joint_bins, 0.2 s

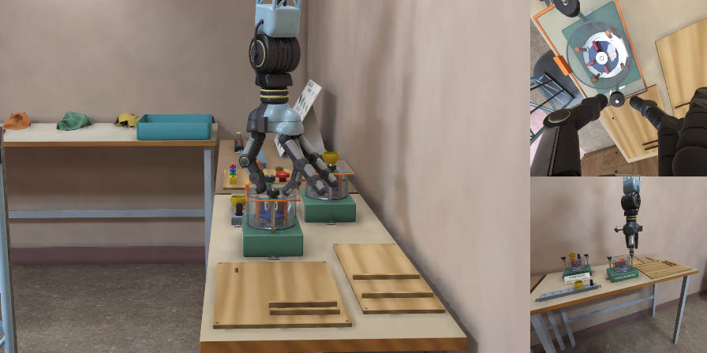R joints 27 68 6 117 51 -8 -33, 512 -173 149, 0 -1 -100, 73 -68 0, 37, tips 0 -31 176, 30 123 159, 0 29 178, -30 117 163. Torso joints 907. Camera 5 -1648 484, 31 93 -20, 95 -31 0

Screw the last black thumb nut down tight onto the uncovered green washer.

126 128 125 128 107 131 110 61 128 128 128 128 128 128 128 128 128 128 129 127 128
